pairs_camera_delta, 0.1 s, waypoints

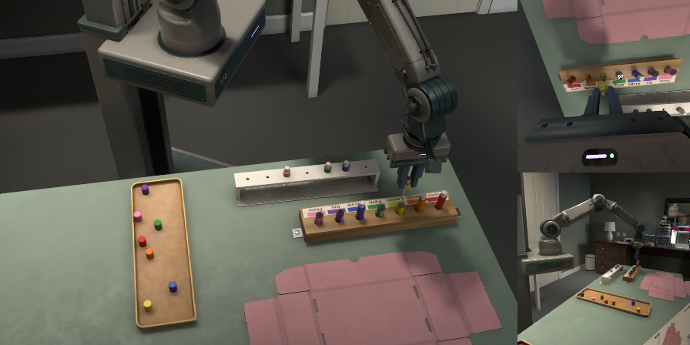R 299 17 1251, -1 65 76, -99 11 -10, 15. Base. Camera 1091, 0 -65 -76

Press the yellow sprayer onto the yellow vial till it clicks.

position x=+1 y=+5 z=+2 rotation rx=+0.0 ry=-0.1 rz=+0.1 grip=-15 | base forward=+0 left=+0 turn_left=+0.1
